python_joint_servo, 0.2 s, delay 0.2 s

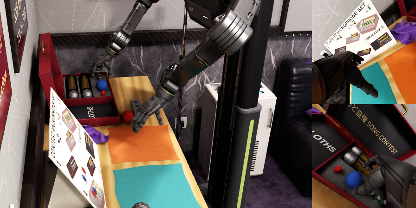R joints 7 69 -54 100 6 -35 80, 404 -387 93, 0 0 -100, 98 -19 0, 61, tips 13 2 105, 20 76 106, 6 76 105, -9 34 55, -18 33 50. L joints 89 52 -141 122 8 -55 114, 415 226 177, 0 0 -100, -100 0 0, 81, tips 13 10 103, 18 -89 104, 3 -90 105, -11 -90 102, -24 -88 86. Torso joints 926. Base. Camera 883 1353 911, -35 -81 -47, -92 39 3
right.servo_j([0.130, 1.199, -0.934, 1.749, 0.110, -0.615, 1.402])
right.gripper.move(0.061)
right.move_thumb(0.013, 0.002, 0.105)
right.move_index(0.020, 0.076, 0.106)
right.move_middle(0.006, 0.076, 0.105)
right.move_ring(-0.009, 0.034, 0.055)
right.move_little(-0.018, 0.033, 0.050)
left.servo_j([1.553, 0.913, -2.469, 2.135, 0.135, -0.956, 1.994])
left.gripper.move(0.081)
left.move_thumb(0.013, 0.010, 0.103)
left.move_index(0.018, -0.089, 0.104)
left.move_middle(0.003, -0.090, 0.105)
left.move_ring(-0.011, -0.090, 0.102)
left.move_little(-0.024, -0.088, 0.086)
torso.move(0.926)
base.move(0.000, 0.000, 0.000)

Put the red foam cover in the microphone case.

right.servo_j([0.142, 1.194, -0.959, 1.783, 0.106, -0.597, 1.338])
right.gripper.move(0.062)
right.move_index(0.020, 0.077, 0.106)
right.move_middle(0.006, 0.077, 0.105)
right.move_little(-0.018, 0.033, 0.049)
